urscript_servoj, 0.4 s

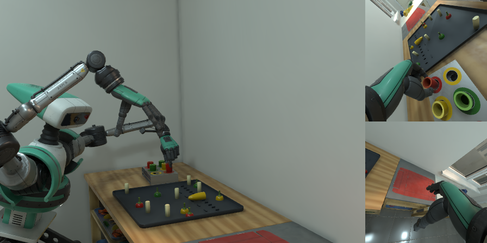R joints 22 119 34 92 115 -89 17, 459 -382 391, 0 0 -100, 100 0 0, 96, tips 15 -12 123, 21 106 124, 4 106 125, -13 107 122, -28 104 102. L joints 111 77 -86 61 123 -90 -85, 530 518 88, 8 3 -100, -35 94 0, 17, tips 15 -24 125, 15 -68 126, 7 -43 72, -10 -40 65, -21 -40 58. Torso joints 129. Base. Camera 551 -1578 579, 3 99 -13, 100 -3 -3
servoj([0.3869, 2.0789, 0.5951, 1.5973, 1.9990, -1.5466, 0.3005]) # right
rq_move(0) # right
set_thumb([0.015, -0.012, 0.123]) # right
set_index([0.021, 0.106, 0.124]) # right
set_middle([0.004, 0.106, 0.125]) # right
set_ring([-0.013, 0.107, 0.122]) # right
set_little([-0.028, 0.104, 0.102]) # right
servoj([1.9381, 1.3358, -1.5035, 1.0609, 2.1542, -1.5631, -1.4810]) # left
rq_move(209) # left
set_thumb([0.015, -0.024, 0.125]) # left
set_index([0.015, -0.068, 0.126]) # left
set_middle([0.007, -0.043, 0.072]) # left
set_ring([-0.010, -0.040, 0.065]) # left
set_little([-0.021, -0.040, 0.058]) # left
set_torso([0.129])
set_base([0.000, 0.000, 0.0000])

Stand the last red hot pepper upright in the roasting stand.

servoj([1.9113, 1.3421, -1.5059, 1.0674, 2.1619, -1.5380, -1.4966]) # left
rq_move(199) # left
set_thumb([0.015, -0.021, 0.125]) # left
set_index([0.015, -0.072, 0.126]) # left
set_base([0.000, 0.000, -0.0002])
